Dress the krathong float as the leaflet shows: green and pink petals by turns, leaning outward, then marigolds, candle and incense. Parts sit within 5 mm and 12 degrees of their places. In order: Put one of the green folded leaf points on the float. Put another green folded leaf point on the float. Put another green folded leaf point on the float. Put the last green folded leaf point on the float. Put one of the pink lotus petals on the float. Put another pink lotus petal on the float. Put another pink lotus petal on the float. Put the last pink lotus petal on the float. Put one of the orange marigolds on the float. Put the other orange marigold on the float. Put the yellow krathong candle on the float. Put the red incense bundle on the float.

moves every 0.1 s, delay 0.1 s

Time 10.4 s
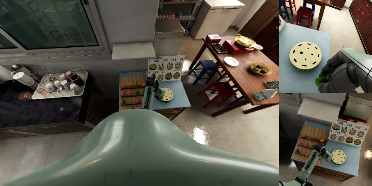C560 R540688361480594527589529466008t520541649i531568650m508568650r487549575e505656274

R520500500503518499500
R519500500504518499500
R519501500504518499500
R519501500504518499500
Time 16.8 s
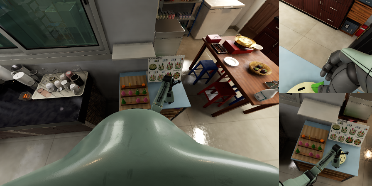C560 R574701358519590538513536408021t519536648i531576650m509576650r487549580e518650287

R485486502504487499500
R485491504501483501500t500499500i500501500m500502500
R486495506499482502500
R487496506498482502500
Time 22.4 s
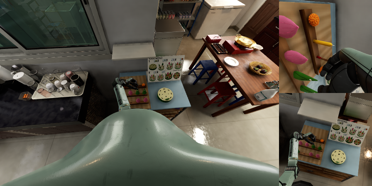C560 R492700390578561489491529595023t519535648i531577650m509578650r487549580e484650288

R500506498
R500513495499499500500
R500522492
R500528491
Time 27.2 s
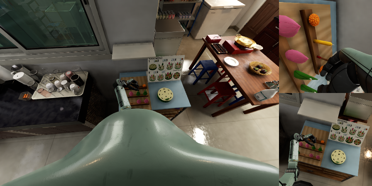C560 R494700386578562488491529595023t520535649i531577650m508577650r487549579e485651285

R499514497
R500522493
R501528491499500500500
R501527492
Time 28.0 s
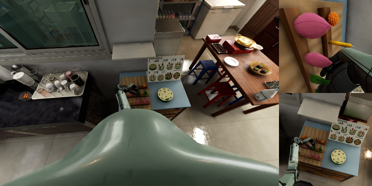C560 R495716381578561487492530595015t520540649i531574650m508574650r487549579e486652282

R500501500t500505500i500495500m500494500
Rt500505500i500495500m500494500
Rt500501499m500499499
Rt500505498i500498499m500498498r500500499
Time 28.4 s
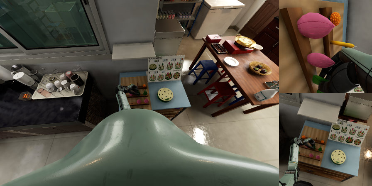C560 R494716381578561488491530595007t520543650i531570651m509568651r487549579e486652282

Rr500500497
Ri499499499
Rr500500497
R500499500r500500498
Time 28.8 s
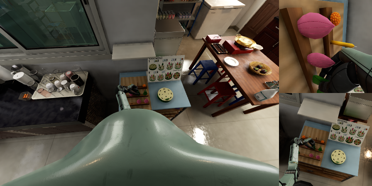C560 R494716381578561488491530595007t520543649i531570650m509569650r487549577e486652282

R500494500t500506498i500498499m499498499r500501497
R500488500
R500483500r500501498
R501479500500499500500t500505499m500497499
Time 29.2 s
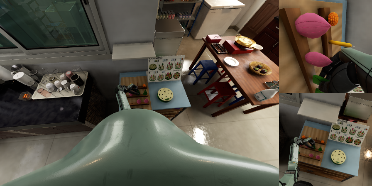C560 R494713381578562488491530595007t520544649i531570650m508569650r487550574e486653281

R504474500500495500500
R508471498500491499500
R513475497500487499500
R518480497500483500500
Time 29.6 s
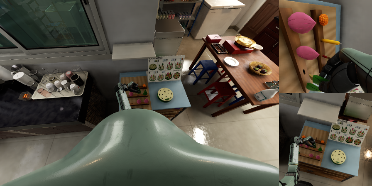C560 R497701381579561496481530594007t520544649i531570650m508569650r487550573e490655274

R521486497500482500500
R523489497500482500500
R525492496500482500500
R526494496500482499500
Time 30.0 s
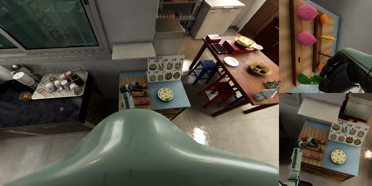C560 R506695381576562518456530585007t520544649i531570650m508569650r487550573e496658263

R526495496500482499500
R526496497500482500500
R527498497500482500500
R527499497500482500500
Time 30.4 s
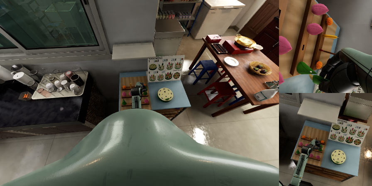C560 R517693380568562538434530569007t520544649i531570650m508569650r487550573e500659255

R527500497500482500500
R527500497500482499500
R527501497500482499500
R528501498500482500500
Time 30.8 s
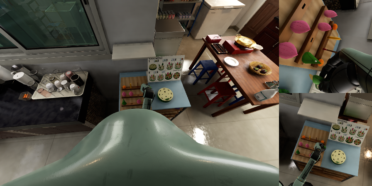C560 R528693380555562556418530549007t520544649i531570650m508569650r487550573e501659255

R528503498500482500500
R527503499500482500500
R527505498499482500500
R527506498499482499500
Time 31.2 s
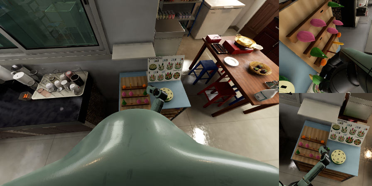C560 R540694379537561570407529524007t520544649i531570650m508569650r487550573e507658262

R527508499499482499500
R525511499499483500500
R522515499499486500500
R517519499499489500500
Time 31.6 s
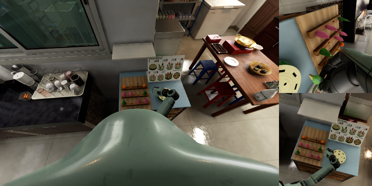C560 R550698379518562577404529498007t520544649i531570650m508569650r487550573e518655271

R509517499500494500500
R502511500
R500505500
hold
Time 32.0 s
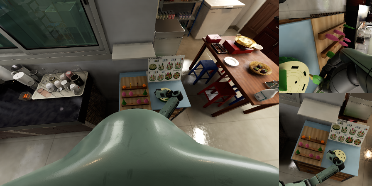C560 R553705379511561578405529491007t520544649i531570650m508569650r487550573e521654274

R500501500499500500500
hold
R500500500
Rt501507498i499496499
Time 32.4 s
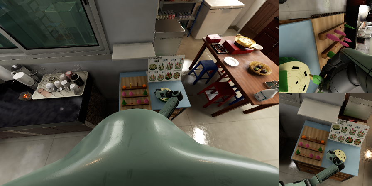C560 R553705379511562578405529490007t520544649i531570650m508569650r487550573e521654274

R499503499t502512496i499494498m500495498r500500499
R500506499t502516495i498492498m499492497r500501497
hold
R501501501r500501497
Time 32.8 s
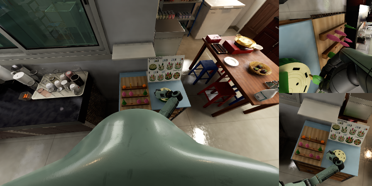C560 R553707379511562578405529490005t520545649i530570650m508568650r487551571e521654274

Rr499501497
hold
hold
R500502499
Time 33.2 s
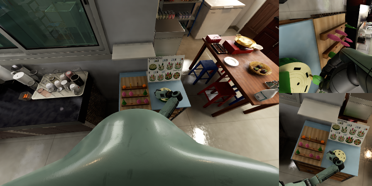C560 R553707379511562578405529491005t520545649i530569650m508568650r486552568e521653274

R501505498
R501506498501500500500
R500505499
R499505500
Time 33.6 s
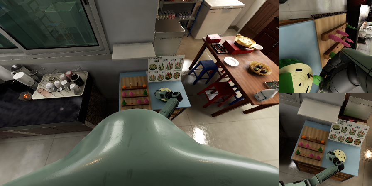C560 R554709378511561578405529491005t520545649i530569650m508568650r486552568e521654274

R500505501
R500505500
R500506500
R500506500
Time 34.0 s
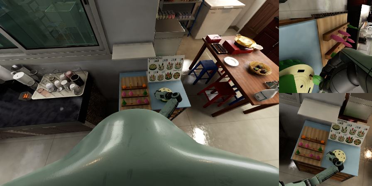C560 R554711378511561578405529491005t520545649i530569650m508568650r486552568e521654274

R500505500
R500506500
R500506500
R500505500
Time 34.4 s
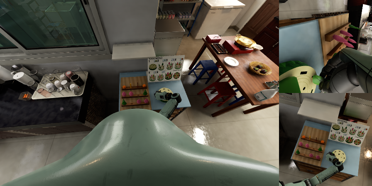C560 R554714378511561578405529491005t520545649i530569650m508568650r486552568e521653274

R500504500
hold
hold
Rt501512496i499494498m500494497
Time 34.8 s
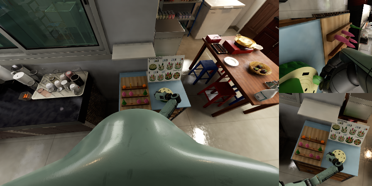C560 R554715379511561578405529491005t519545649i530569650m508568650r486552568e521653274

Rt500505499i500498499m500498499
Rt500499500i500501500m500501500
hold
Ri500501500m500501500
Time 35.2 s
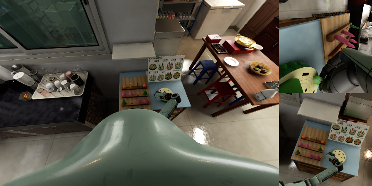C560 R554715378511561578405529491008t519543649i530570650m508570650r486552568e521653274

Rt501500500i500501500m500501500
Rt501498500i500503500m500503500
Rt501493499i500506500m500507499r500499503
Rt500492499i500506500r501497507
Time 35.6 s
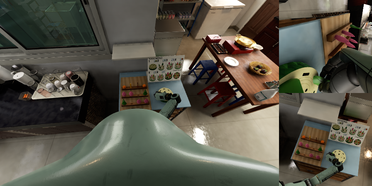C560 R554715378511561578405529491014t520540649i530573650m508573650r486552568e521653274

Rt500495500i500503500m500504500r501497508
Rr500498508
R498494500t500501500
R496487500t500501500i501500500m500499500r500500503
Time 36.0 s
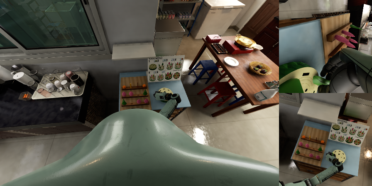C560 R553714378511561578405529491022t519535649i530576650m508577650r486548578e521653274

R493479499r500500502
R491472499
R490471500500501500500
R490475500500503500500
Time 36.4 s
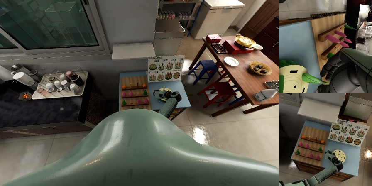C560 R550703378512562578405530491021t520536649i531576650m508576650r486548580e518655272

R488480502500509500500
R486485503500514500500
R484489504501517500500
R484491504501519500500t500499500i500501500m500501500
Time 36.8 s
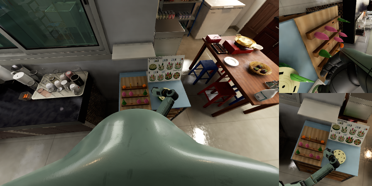C560 R545696379527562574405530510021t520536649i531576650m508576650r486548580e511657266

R484494505501519500500
R484495506501518500500
R483497506500518500500
R483498506500518500500
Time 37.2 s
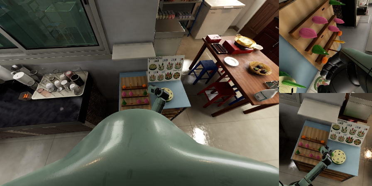C560 R538694381547562563412530537023t519535649i531577650m508577650r486548580e505658260

R483498507501519500500
R483499507501519500500
R483499507501518500500
R484499507500518500500
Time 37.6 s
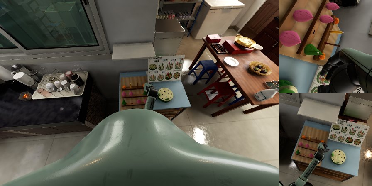C560 R532693383563561547426530560023t519535649i531577650m508577650r486548580e502659258

R484500508500518500500
R483500508501518500500
R483501507500518500500
R484501507500519500500
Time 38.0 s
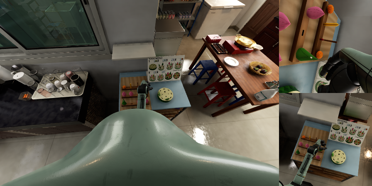C560 R525693386574561528446530579023t519535649i531577650m508577650r486548580e500658264

R485501508501519500500
R485502508501518500500
R485503507500518500500
R485505506500519501500
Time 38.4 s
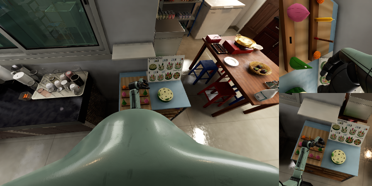C560 R519694388579561506471529591023t519535649i531577650m508577650r486548580e496656274

R486508505500517501500
R487511503500515500500
R492512500500509500500
R497510498500503500500
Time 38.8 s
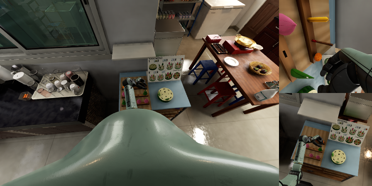C560 R514699388579561489491529595023t519535649i531577650m508577650r486548580e492653283

R499506498
hold
hold
hold
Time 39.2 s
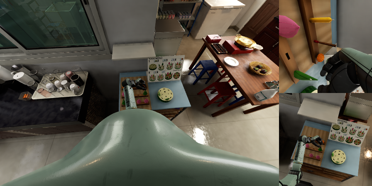C560 R513700388578561488492529595023t519535649i531577650m508577650r486548580e492653283

R501506499500500501500
R501513496
R501522493
R500529491
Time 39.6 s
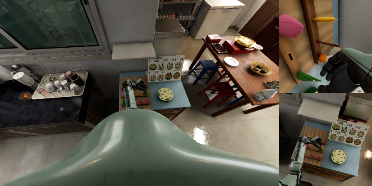C560 R514706387578562488492529595023t519535649i531577650m508577650r486548580e492653282

R500527492
R501521493500500500500t500502500i500498500m500498500
R500514496t500505500i500495500m500495500
R500508497i500495500m500495500
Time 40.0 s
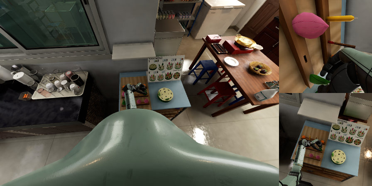C560 R514716384578561488492529595019t520537649i531575650m508575650r486548580e493654280

R500503499t500505500i500494500m500495500
Rt500504500i500494500m500495500
Rt500504500i500494500m500495500
Rt500504500m500494500
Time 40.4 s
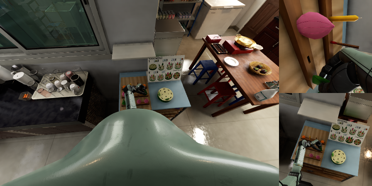C560 R514716383578561488492529595009t520542649i531569651m508569650r486548580e493654280

Rt500499500i499500500m500494500
Rt500504499i499497499m500499499
Rt500505498r500500497
Ri500496499
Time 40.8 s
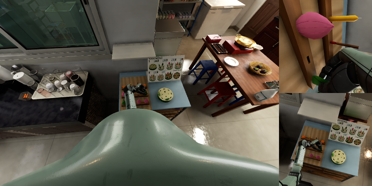C560 R514716383578562488492529595008t520541649i531568651m508567650r486548579e493654280

R500499500i500497499m500499499r500500496
R500494500r500501497
R500489499
R500483499
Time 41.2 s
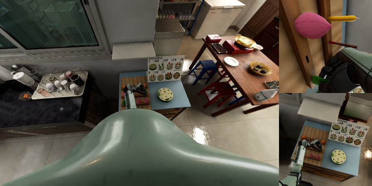C560 R514714383578562488492529595007t520542649i532568650m508568650r486549575e493654279

R502478500
R509474503
R519473506
R533478511
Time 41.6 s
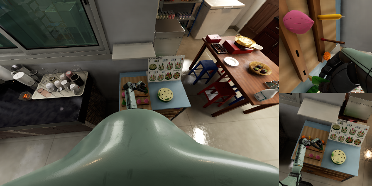C560 R518703385578562488491529595007t519542649i531568650m508568650r486549575e494654279

R545484515
R550490516
R551495516
R551499516
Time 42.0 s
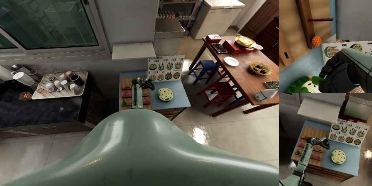C560 R539698391578562488492530595007t519542649i531568650m508568650r486549575e499652285

R551501516
R550503516
R547506515500499500500
R539510513
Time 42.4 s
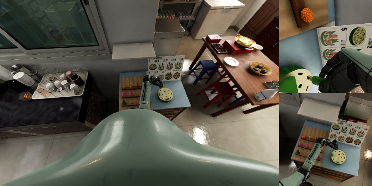C560 R561700398578561487492530595007t519542649i531568650m508568650r486549575e507648294

R529513510
R516512505
R505510501
R499506500
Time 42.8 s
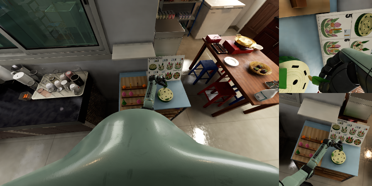C560 R570705401578561488491530595007t519542649i531568650m508568650r486549575e511645298

hold
R499501500
Rt502504499
R500501500t502506499i499497499m500497499
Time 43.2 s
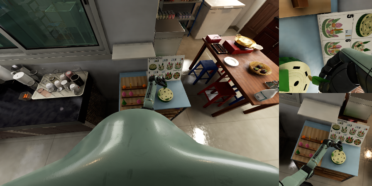C560 R570705401578561488491530595007t519542649i531568650m508568650r486549575e511645298

R500503500t502510497i498494498m500495498r500500499
R500505500t502516495i498492497m499493497r500501497
R500504500t502516495i498491497
Rm499493497r500501497
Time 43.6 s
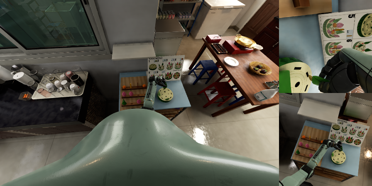C560 R570707401578561488491530595005t520543648i531568650m508567650r486550572e511645298

Rr500501497
Rr500501497
R499500500r500501497
R499502502
